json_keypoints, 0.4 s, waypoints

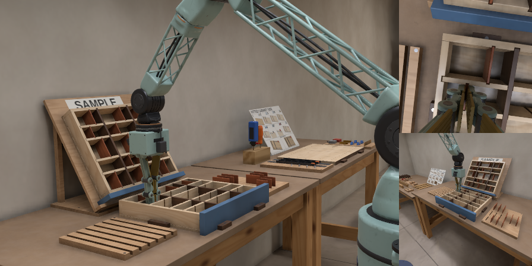R 866 -69 60, 0 0 -100, 3 -100 0, 3. Camera -177 1108 477, 58 -81 -12, -82 -58 -2
{"arm": {"points": [866.8, -69.1, 179.9, 866.1, -57.4, 59.9, 866.7, -80.8, 59.9]}}

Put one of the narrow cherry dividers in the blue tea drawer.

{"arm": {"points": [866.8, -69.0, 176.9, 866.0, -49.9, 56.9, 866.9, -88.2, 57.0]}}
